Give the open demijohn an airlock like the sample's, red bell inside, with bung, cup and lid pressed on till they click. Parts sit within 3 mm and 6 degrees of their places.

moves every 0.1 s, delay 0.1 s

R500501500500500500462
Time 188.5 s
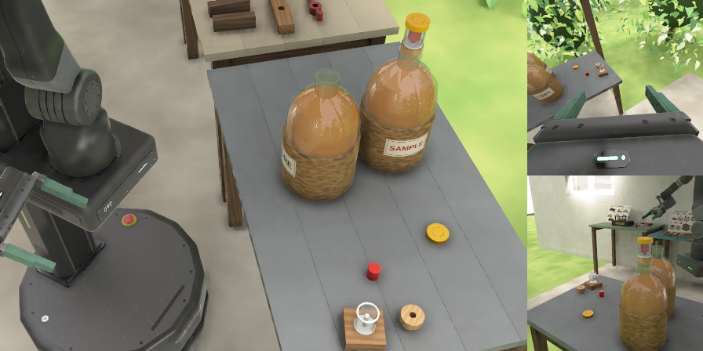C549 R423698393588544481476506403110e392604467

R505502494499501500500
R512504483499503501500
R522507475498504501500
R531510471498505502500
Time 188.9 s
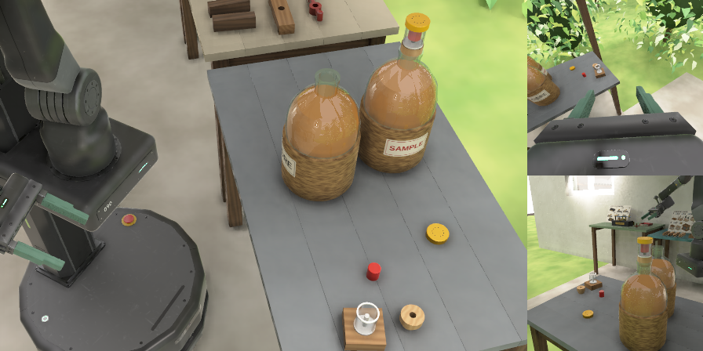C549 R426698388587545478473504404072e393605465

R540512473498506502500
R546514479498506502500
R549516487499506503500
R550518494500506503500
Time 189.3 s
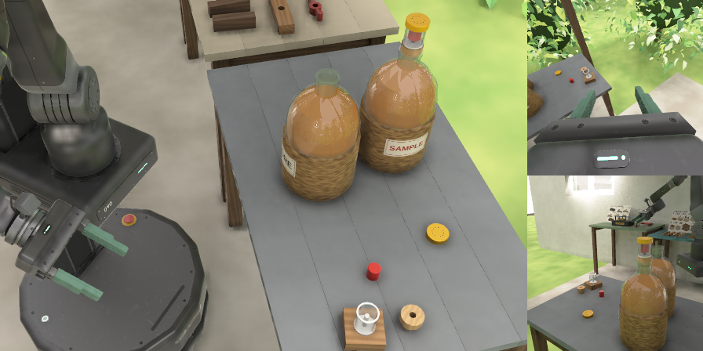C549 R443704378583547470466501406072e397606459

R550518499500507503500
R550518502500507503500
R551517504501506503500
R551518506501506503500
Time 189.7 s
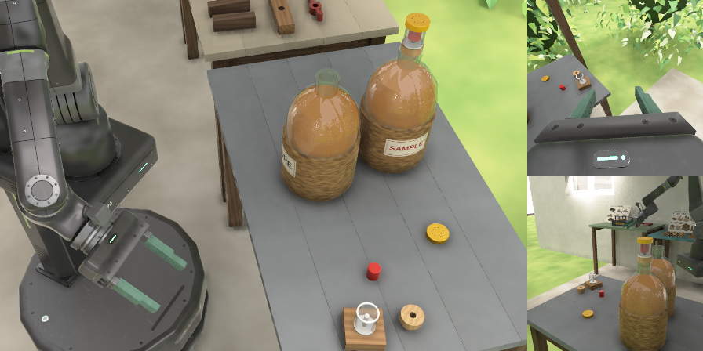C549 R465711377578551463457500410072e405607456

R550518507501507503500
R550518508502508503500
R550517509502508503500
R549518511502508502500
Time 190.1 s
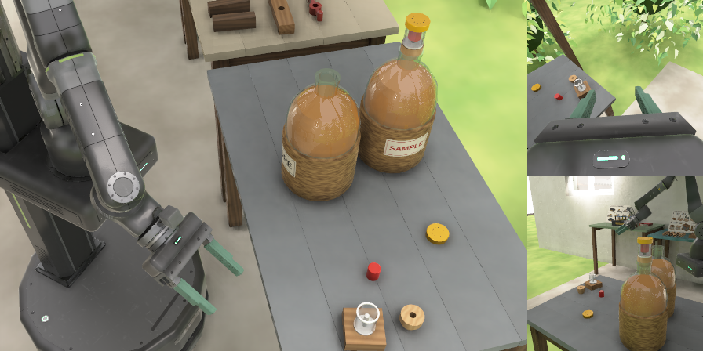C549 R484717379572554457449500414072e416610454

R548518512502508502500
R548518513502508502500
R548518515502508502500
R547518515501508502500
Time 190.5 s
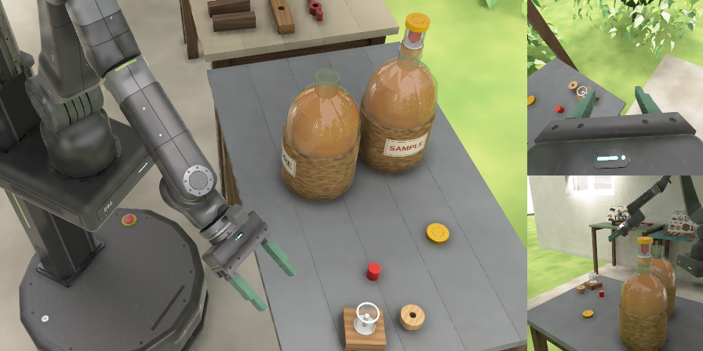C549 R507726384564559450438501421072e429614452

R547517516501509502500
R546518517501509502500
R545518518501510502500
R545519518502510502500
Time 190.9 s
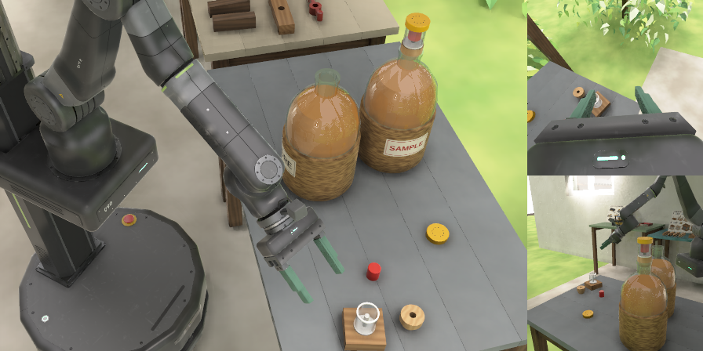C549 R525732390556561444429500429072e445620453

R545520519502510501500
R544521519501511501500
R543522519501511501500
R542523519502512501500
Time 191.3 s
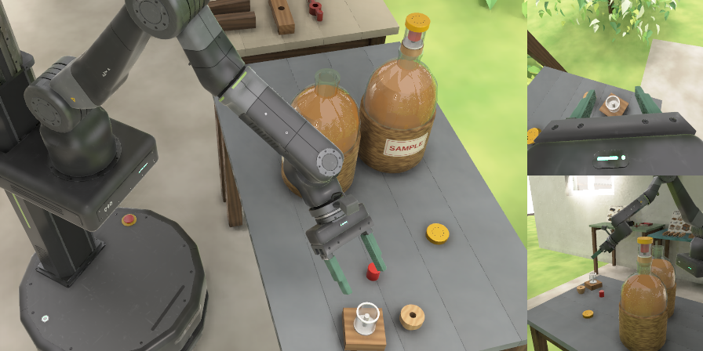C549 R547742399543564437418499443072e462630456

R540526518502513501500
R538529518503514501500
R534534514503513500500
R530538510502512500500
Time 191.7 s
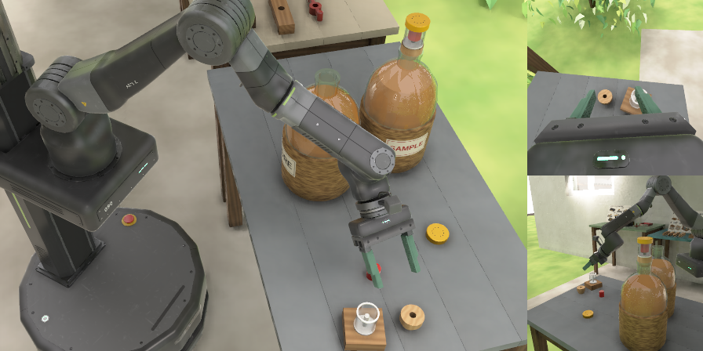C549 R564753406529568432408500461072e479646459

R522539504502509500500
R513535498501505500500
R505523494
R501510497500500500500
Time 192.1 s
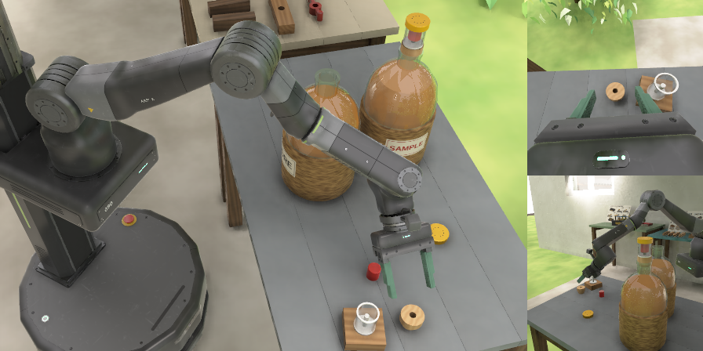C549 R572769407520569431404500471072e491664459

hold
hold
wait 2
R501512494
R503524488
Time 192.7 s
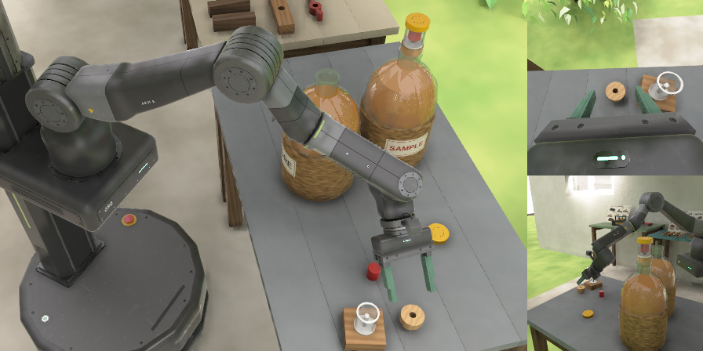C549 R573770407521570431404500471072e492666459

R504528487
R503522490
R502516493
R501510495
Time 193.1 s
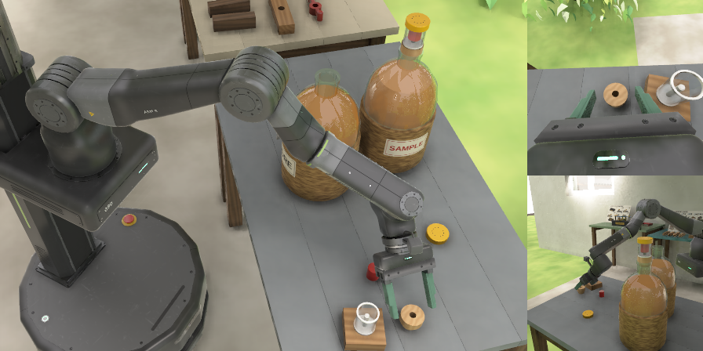C549 R574780402520570431404500471072e494675455

R500505498
hold
hold
R499500500500500500460
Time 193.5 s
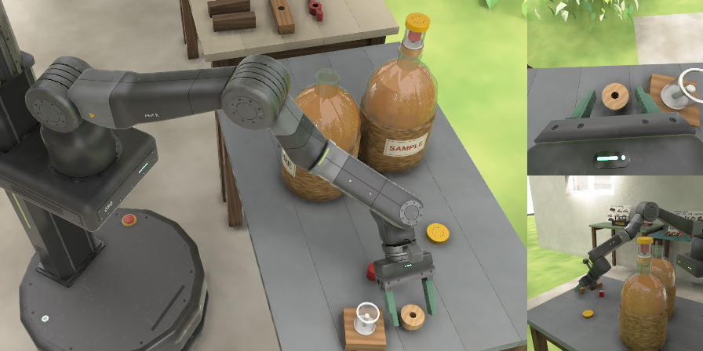C549 R575783401521569431404500471072e495678454

R499500500500500500460
R499500500500500500460
R499500500500500500460
R499500500500500500490
R500500500500500500490
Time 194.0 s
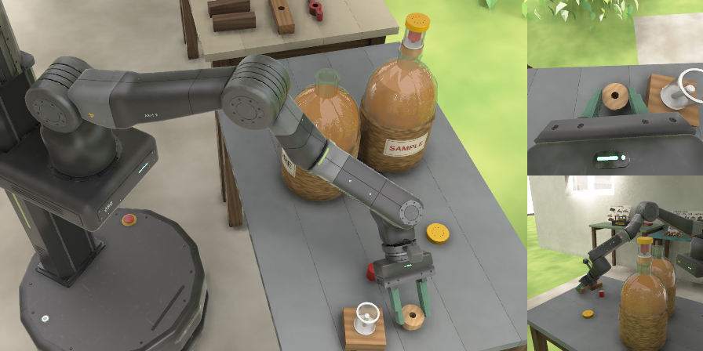C549 R575783400520570431404500471046e495678454

R500500501500500500490
hold
hold
R499500500
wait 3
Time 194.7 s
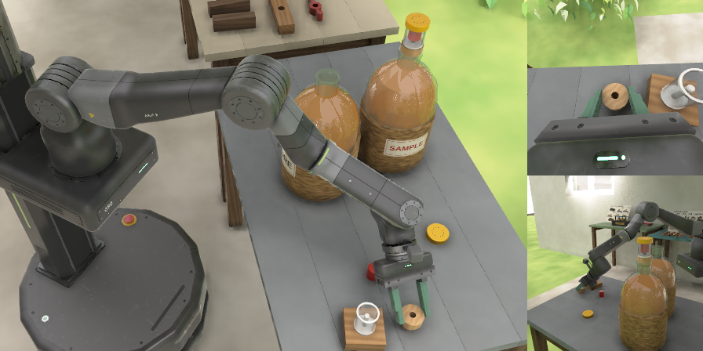C549 R575783401520570431404500471046e495678454

R499489500
R500477502500499500500
R500466508500497500500
R500462515500496500500
R498458525500493500500
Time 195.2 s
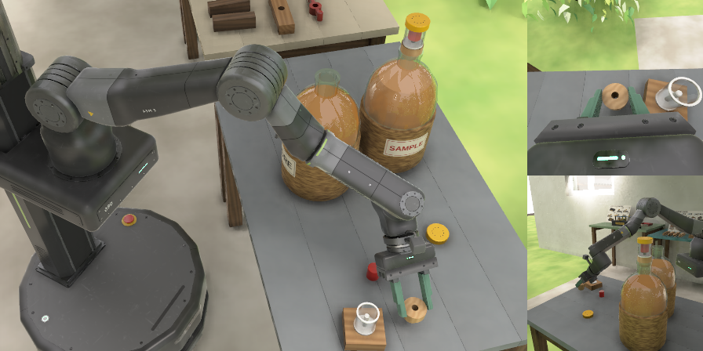C549 R575774402522570432405500469046e493671456

R495459532500491500500
R490460536500490499500
R484463537500490500500
R478465535501490500500
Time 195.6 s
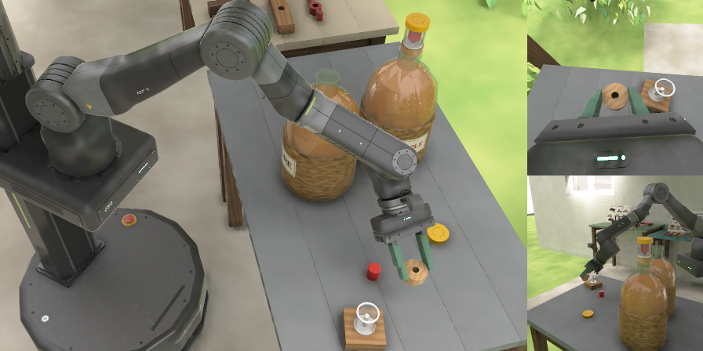C549 R573757414531569435409500458046e486653463

R474466533501491501500
R470467531501492501500
R468469531500493501500
R466470530500493500500
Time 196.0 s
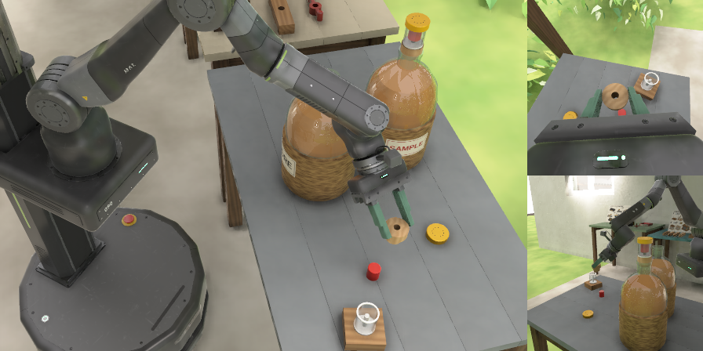C549 R563742429539570440416500446046e473635470

R465471530501493501500
R464472531501493501500
R464473531501493500500
R465474533500493500500
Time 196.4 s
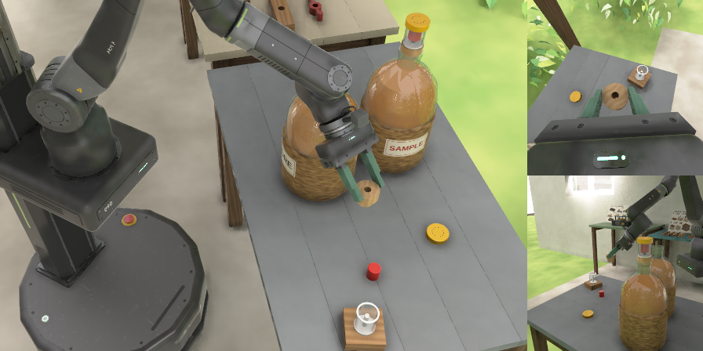C549 R550730440544570444422500438046e456620477

R466475533500493500500
R466475534500492500500
R466475535500492500500
R466476536500492500500
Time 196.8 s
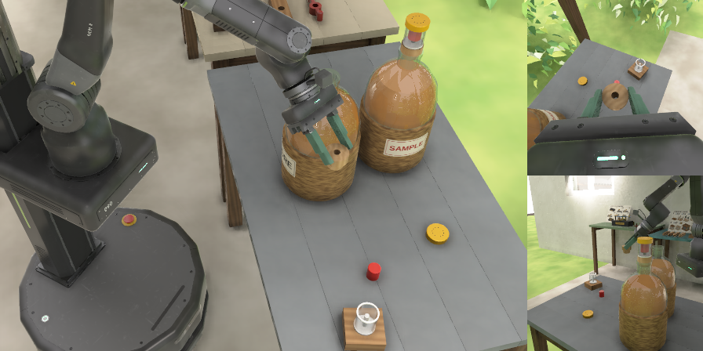C549 R533718456551570450430500429046e437610484

R467477536500492500500
R470477537500492500500
R475477537500492500500
R487479534500494500500
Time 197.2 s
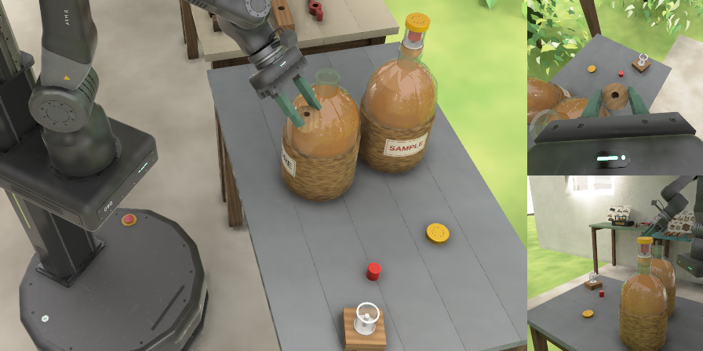C549 R519707472557569456439500421046e417604488

R498482529500496500500
R504490518
hold
hold
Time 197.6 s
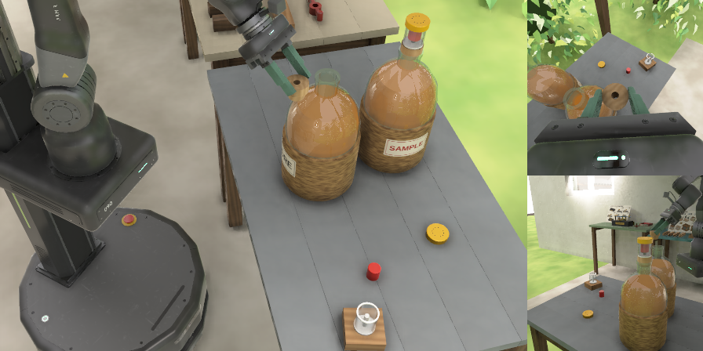C549 R516699484560569460444500417046e408603490

hold
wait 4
R499502499
hold
R500501500
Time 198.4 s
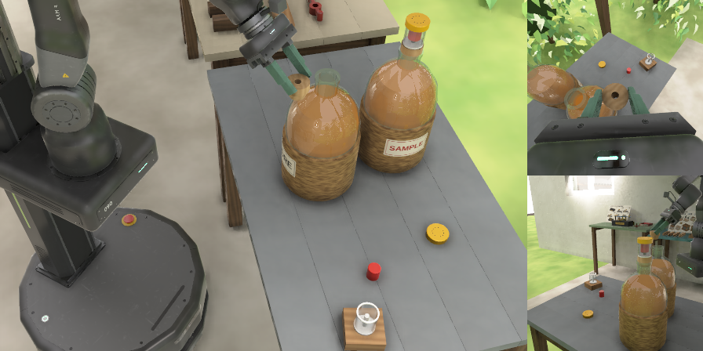C549 R517700484560569460444500417046e409603490

hold
R504501504
R510501511
R517501519
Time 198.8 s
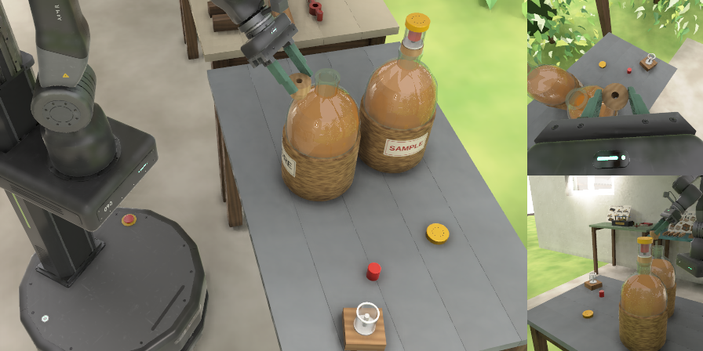C549 R518700485560569460444500417046e409603490

R522501524
R523501526
R522502525
R519503522
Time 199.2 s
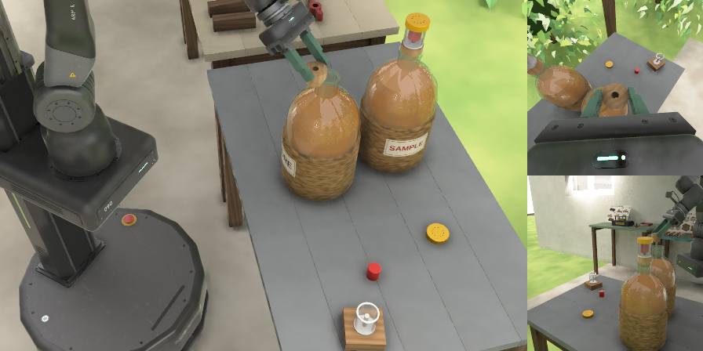C549 R527700495560569460444500417046e419604493

R515504516
R510504511
R505505506
R502507503
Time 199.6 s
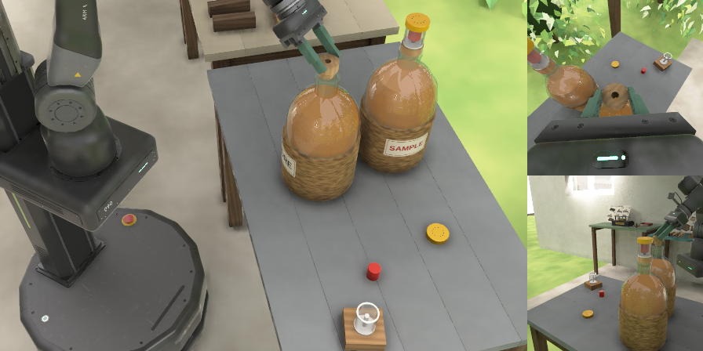C549 R533701502560569460444500417046e426606496

R501509501
R500511500
R499511500
R499511499
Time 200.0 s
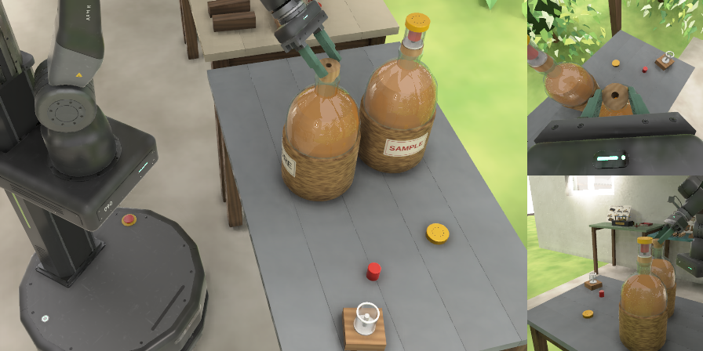C549 R533704502560569460444500417046e429607497

R499510499
R500509499
R500510499
R500512499
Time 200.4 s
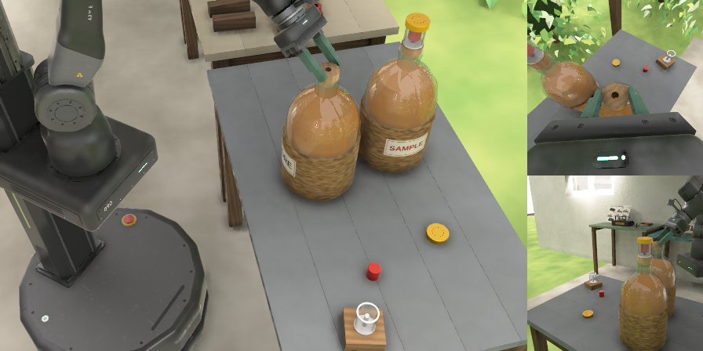C549 R533707502561569460444500417046e431608497

R500514499
R500514499501500502500
hold
hold
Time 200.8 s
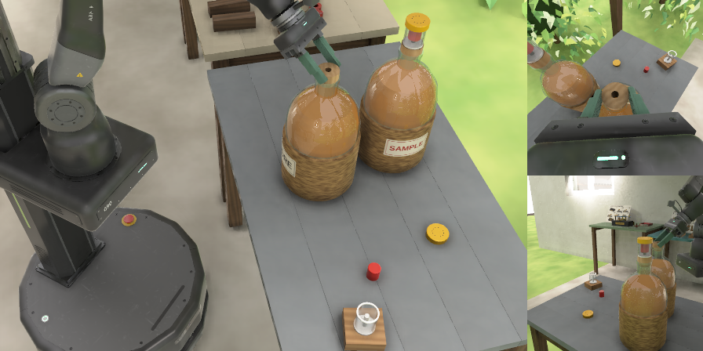C549 R533708502561568460445500416046e432608498

R500508499
R499506499
R499504499
R499502500
R499500500
R499498500
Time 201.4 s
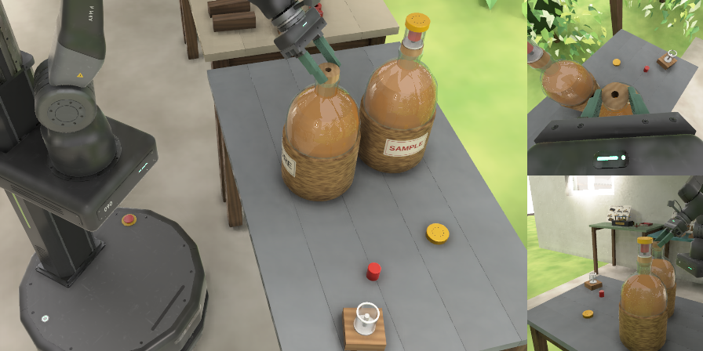C549 R533708502561569460445500416046e431608497

hold
hold
R499498500500501500526
hold
hold
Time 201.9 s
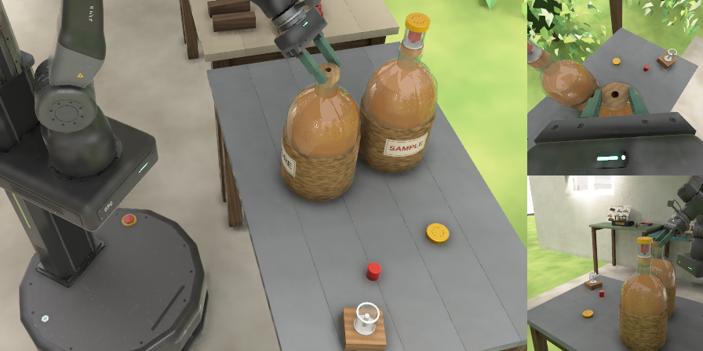C549 R533708502560570461445500417046e431608497

hold
hold
hold
hold
